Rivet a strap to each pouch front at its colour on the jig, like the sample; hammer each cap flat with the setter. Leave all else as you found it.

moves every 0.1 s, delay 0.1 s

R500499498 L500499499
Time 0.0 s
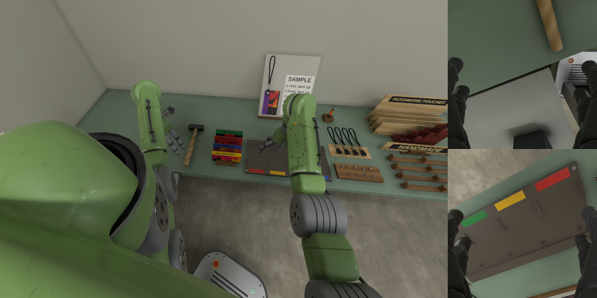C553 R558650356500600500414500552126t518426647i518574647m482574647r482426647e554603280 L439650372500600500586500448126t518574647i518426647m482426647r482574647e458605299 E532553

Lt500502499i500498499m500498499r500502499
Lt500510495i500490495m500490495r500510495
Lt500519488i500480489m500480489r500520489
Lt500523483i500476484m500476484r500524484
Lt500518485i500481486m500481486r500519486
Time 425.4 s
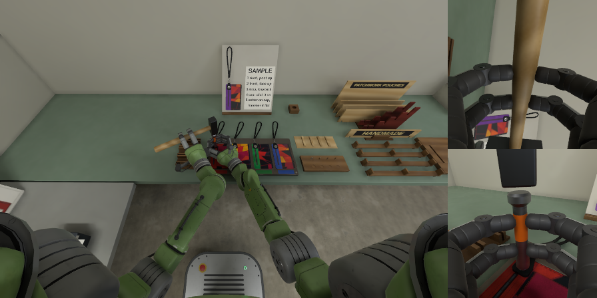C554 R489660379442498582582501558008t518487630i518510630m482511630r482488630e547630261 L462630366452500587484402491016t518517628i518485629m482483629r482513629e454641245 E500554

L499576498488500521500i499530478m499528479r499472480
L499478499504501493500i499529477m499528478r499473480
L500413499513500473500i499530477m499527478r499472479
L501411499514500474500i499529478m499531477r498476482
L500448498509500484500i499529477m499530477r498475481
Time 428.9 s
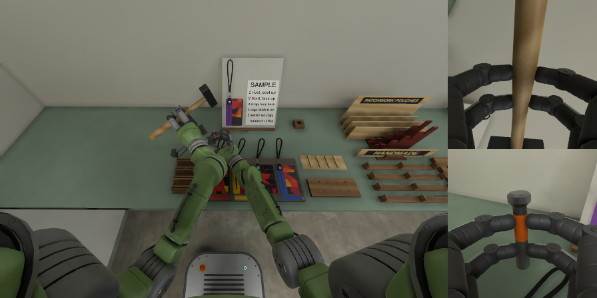C554 R489653379442498582582501558008t518487630i518510630m482511630r482488631e547628259 L462608366452500588462410479016t518517628i518485629m482485629r482514629e456638251 E500554

Li497529478m498530477r497475481
Li497529478m498530477r497475481
Li497529478m497530477r497475481
Li497529478m497530477r497475481
R503499500 L498498498501500497500i497529478m497530477r497475481
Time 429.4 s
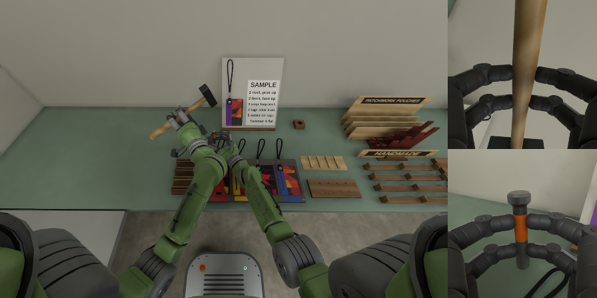C554 R489653379442498582582501558008t518487630i518510630m482511630r482488631e547627258 L462608366452500588462410480016t518517628i518485629m482485629r482514629e456638250 E500554

R511499504500502500500 L493498495504500493500i497529478m497530477r497475481
R522499507499504500500 L485498490507500487500i497529478m497530477r497475481
R533498509499505500500 L477499485509500480500i497529478m497530477r497475481
R541497512499507500500 L471501480511499475500i497529478m497530477r497475481
R546498514499508500500 L467506478510498472500i497529478m497530477r497475481
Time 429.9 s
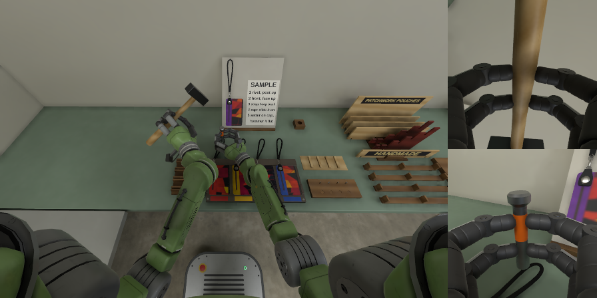C554 R501653383447499585585501553008t518487630i518510630m482511630r482488631e548627258 L455608361452502588443423471016t518517628i518485629m482485629r482514629e453639244 E500554

R548498515499508500500 L465513478508497471500i497529478m497530477r497475481
R549498516499508500500e506494508 L463520478505495470500i497529478m497530477r497475481
R549498516499508499500e506492511 L463524478502494469500i497529478m497530477r497475481
R549497516499508499500e507493511 L464528479498493470500i497529478m497530477r497475481e500497486
R549497516499509500500e507496512 L466531479494492471500i497529478m497530477r497474481e509500487
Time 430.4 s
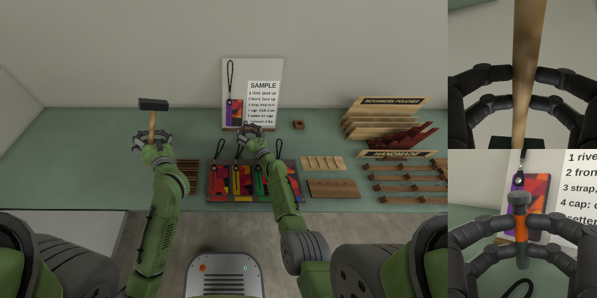C554 R528653392460501592592502540008t518487630i518510630m482511630r482488631e552625262 L435620349451521585415467459016t518517628i518485629m482485629r482514629e449639229 E500554

R549498516498509500500 L467533480491492472500i497529478m497529477r497474481e513498494
R548497516498508500500e505496508 L469532482487494475500i497529477m497529476r497474480e515496503
R548498515499508500500 L474531486482500479500i497529478m497529477r497474480
R549498516499508500500 L479528489478507483500t501482488i497529478m497529477r497474480
R549498516498509500500 L485523492477512487500i497529478m497529477r497474480
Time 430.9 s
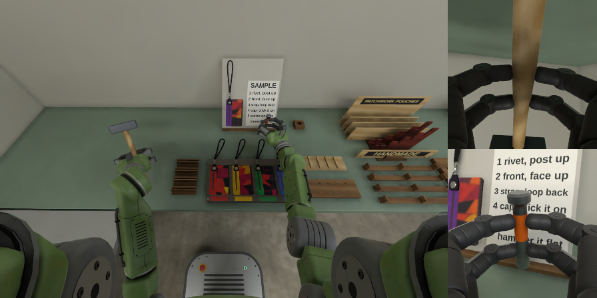C554 R555652402474503596596503526008t518487630i518510630m482511630r482488631e556624270 L419640340464562570410497456016t518517628i518485629m482485629r482514630e456638228 E500554

R548497516499509499500 L488520495477514490500i497529478m497529476r497474480
R548498515499508499500 L490518499478514493500i497529478m497529476r497474479
R549497515498508500500 L493517502479513495500i497529478m497529476r497474479
R549497515498509500500 L495516504480511496500i497529478m497529476r497474479
R547498515499509500500 L496515505482509497500i497529478m497529476r497474479
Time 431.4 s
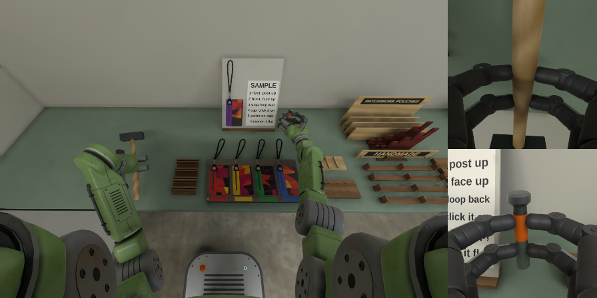C554 R582652411489506599599503511008t518487630i518510630m482511630r482488631e564621280 L414653338492590542402500481016t518517628i518485629m482485629r482514630e450634249 E500554

R543498514499507500500 L497514506483508498500i497529478m497529476r497474479
R537499511499506500500 L498514508484508499500i497529478m497529476r496474479
R525503506499505500500 L498513508485507499500i497529478m497529476r496474479
R512507502 L498512507486506499500i497529479m497529476r496474479
R505503500 L499510506489506499500i496529479m497529476r496474479
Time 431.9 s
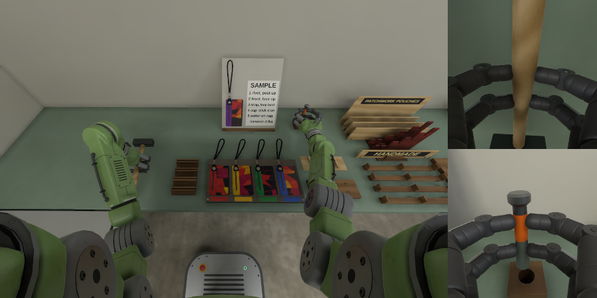C554 R601653418499508600600503500008t518487630i518510630m482511630r482488631e572619289 L412662342500599510400500495016t518517628i518485629m482485630r482514630e442626266 E500554

L499506504493504499500i496529479m497529476r496473479
L499501501497502500500i496529479m497529476r496473479
L500498499i496529478m496529475r496473478
Li496529478m496529475r496473478
Li496529479m496529475r496473478
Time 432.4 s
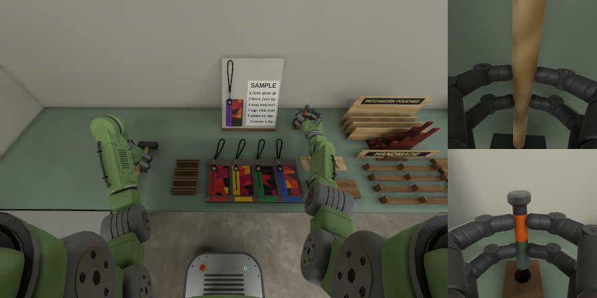C554 R602654418500508600600503500008t518487630i518510630m482511630r482488631e573619290 L412666343501600499400501501016t518517628i518485629m482485630r482514630e440622274 E500554

R499501499 L500499499i496529479m496529475r496473478
R498508499500500499500 L500504499502500501500i496529479m496529475r496473478
R498514499 L500508499i496529479m496529475r496473478
R499515499 L500510499502500500500i496529479m496529475r496473478
R500514499 L500509499i496529479m496529475r496473478
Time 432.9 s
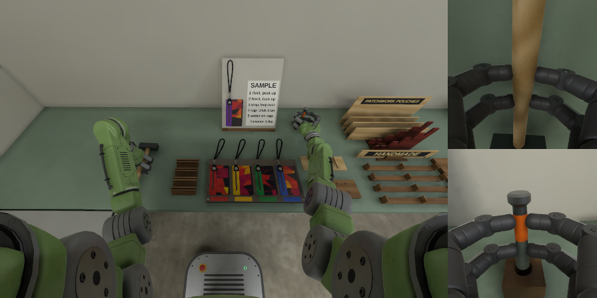C554 R602659418500508600600502500008t518487630i518510630m482511630r482488631e573621291 L412669343500600499400500501016t518517628i518485629m482485630r482514630e440623274 E500554

R500513498 L500509499i496529479m496529475r496473478
R500510498t500507496i500486491m500484488 L500509499i496529479m496529475r496473478
R500505498 L500509499i496529479m496529475r496473478
L500507498i496529479m496529475r496473478
Li496529479m496529475r496473478
